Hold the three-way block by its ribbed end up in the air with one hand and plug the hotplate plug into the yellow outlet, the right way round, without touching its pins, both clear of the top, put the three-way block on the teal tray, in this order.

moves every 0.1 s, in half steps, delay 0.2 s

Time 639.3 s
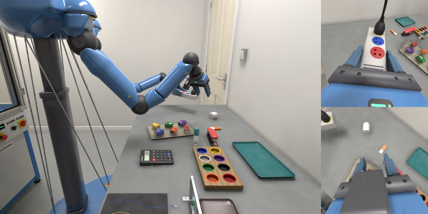C518 R561559485541581542576495435054e476563450 L543579579570544444439497421066e434566573

L491496555500498494500
R500498500 L494498533
L497496514500498497500
hold
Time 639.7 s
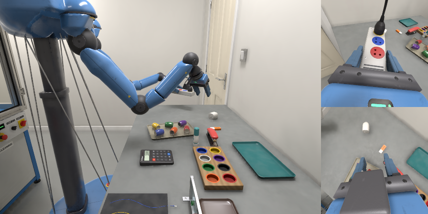C518 R560559485541581542576495435054e476563450 L541579595573540445440499420066e435563579

hold
hold
hold
hold
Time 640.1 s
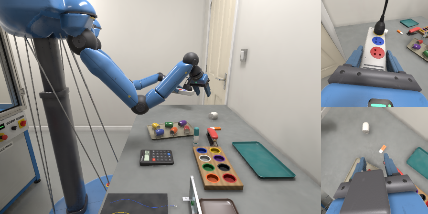C518 R561559485541581542576495435054e476563450 L541579596574540445440500420066e435563579

hold
B501499498
B504495490
B508490478
L504500496 B512486466
B516481456
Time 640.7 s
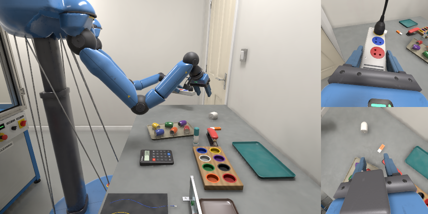C518 R562559478543581540573495432054e477563446 L546579590572539443438500422066e440563576

B519477446
B521473439
B523471432
B525468427
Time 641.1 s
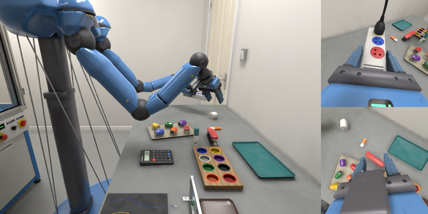C518 R569559442548581533562495421054e479563424 L571579555562540432426500433066e464563559

B526467424
B526466424
B525467424
B524468427
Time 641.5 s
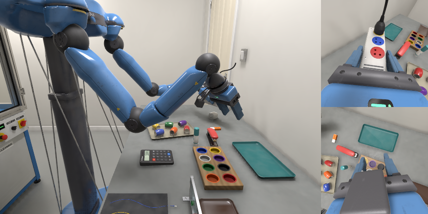C518 R569559390555581521542495409054e476563393 L596579499544540420413500451066e492563528

B523471432
B521473438
B519477445
B516481455
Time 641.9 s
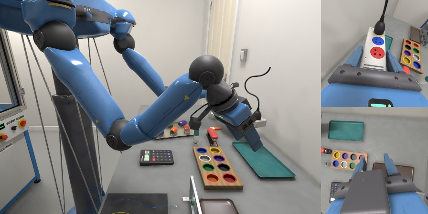C518 R557559343558581509522496403054e468563366 L607579444527540412404500471066e512563494

B512486465
B508490476
B505495488
hold
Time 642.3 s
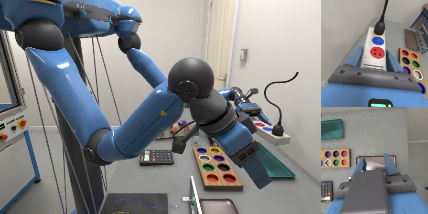C518 R546560318559581503511496401054e461563352 L608579413516540410402500482066e519563475

hold
hold
hold
hold
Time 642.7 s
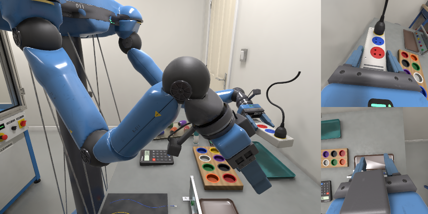C518 R546559319559581502511495401054e460563352 L608579414516540410402500482066e519563474

hold
hold
hold
L500500502
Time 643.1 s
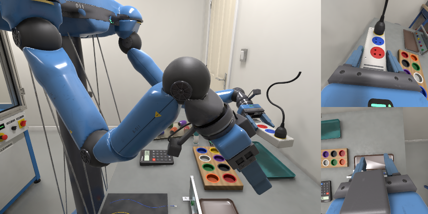C518 R546559319559581502511495401054e460563352 L608579413516540410402500482066e519563474

L500506502
L498514502
L498530504
L498546506500502500500
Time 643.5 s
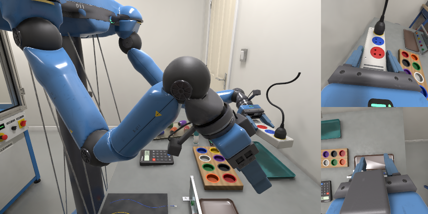C518 R546559319559581502511495401054e460563352 L608582414516540410402500482066e519563474

L498560508
L500568510
L500568508500500502500
L500562506
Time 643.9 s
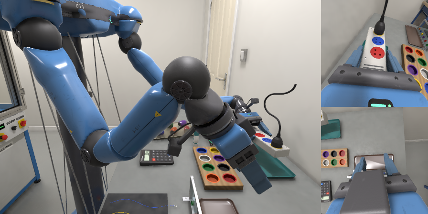C518 R546559319559581502511495401054e460563352 L608596415515540410401499483066e519563474

L498550504
L498538502
L500526500
L500518500
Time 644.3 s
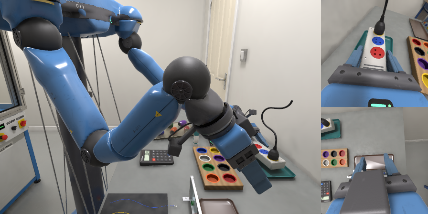C518 R546559319559581502511495401054e460563352 L608606416515540410401499483066e522560474

L500508500
L498504500500500500516
hold
hold
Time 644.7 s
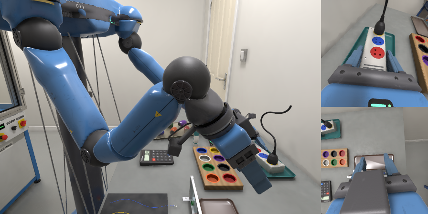C518 R546559319559581502511495401054e460563352 L608608416515540410401499483066e524559474

hold
hold
hold
hold
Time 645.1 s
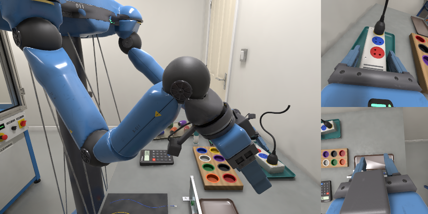C518 R546559319559581502511495401054e460563352 L608609416515540410401499483082e523559474

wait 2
L500494504
L500488508
L498478514
L496468520
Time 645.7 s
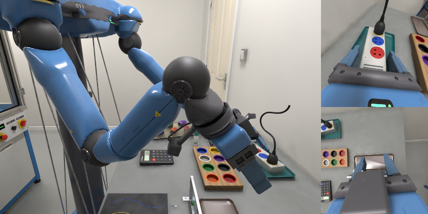C518 R546559319559581502511495401054e460563352 L608608416515540410401499483082e523560475

L494460528504502500500
L494452534508502500500
L494448538514500502500
L492450542520500504500
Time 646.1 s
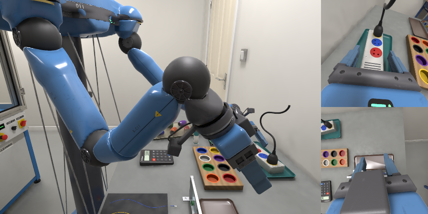C518 R546559319559581502511495401054e460563352 L607599422514543411401499484082e519563477

L493448544526500504500
L493448546530500504500
L494454540526502504500
L496462532522502504500
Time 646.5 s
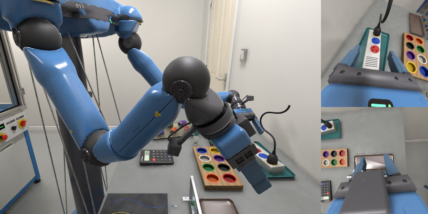C518 R546559319559581502511495401054e460563352 L605588432513560421401500483082e518564479

L498474522516500504500
L498486512508500502500
L498494504
hold
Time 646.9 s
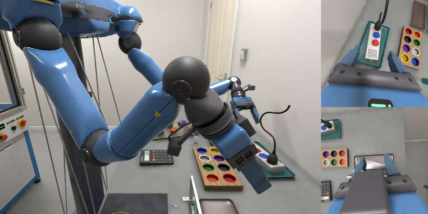C518 R546559319559581502511495401054e460563352 L604582437512569429401499483082e520562479

hold
hold
hold
hold
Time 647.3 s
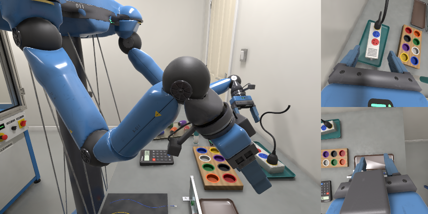C518 R546559319559581502511495401054e460563352 L604582438511569429401499483082e520562479

hold
hold
hold
hold
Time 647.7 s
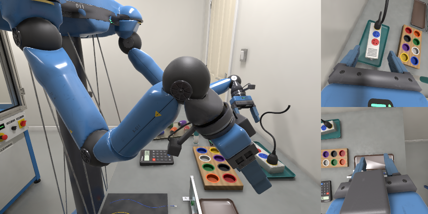C518 R546559319559581502511495401054e460563352 L604582437511569429401499483082e520562479

hold
hold
hold
hold
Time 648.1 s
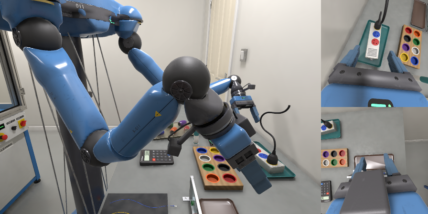C518 R546559319559581502511495401054e460563352 L604582437511569429401499483082e520562479

done
